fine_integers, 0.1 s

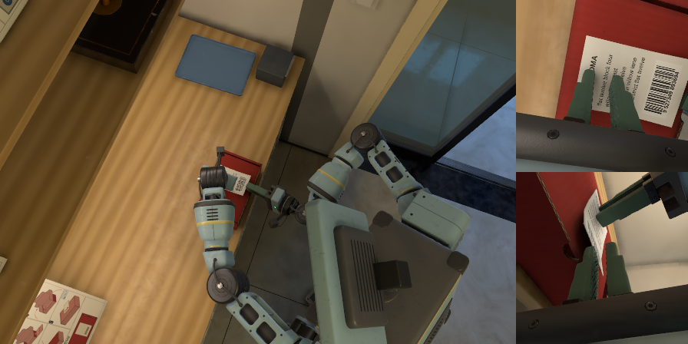R 533 -90 94, 97 16 -18, 18 3 98, 10. L 629 -57 88, 12 -33 -94, -95 -31 -1, 18. Base. Camera 296 336 1591, 16 -30 -94, -78 -63 7
53350,-8993,9379,12469,14750,12290,1032,62919,-5678,8787,23571,-17081,4371,1778,0,0,0

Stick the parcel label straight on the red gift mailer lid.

50972,-9438,9578,12464,14739,12293,1032,62906,-5687,8186,23567,-17053,4259,1800,3,-20,1
